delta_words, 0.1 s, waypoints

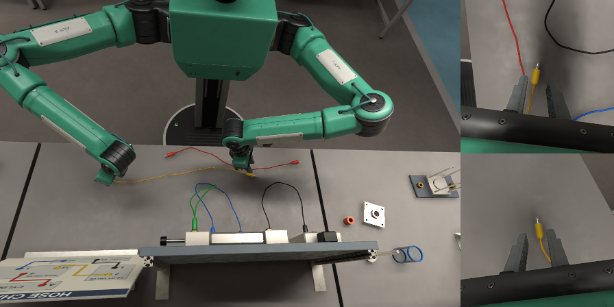R -309 852 324, -43 89 13, 28 -1 96, 28. L 183 852 374, 42 90 -9, -22 0 -98, 28. Base. Camera 939, 11 89 44, 99 -13 0

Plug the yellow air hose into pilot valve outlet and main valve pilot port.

R left 1 down 4 ccw 1 L down 4 near 1 cw 1 close 5 B500500500
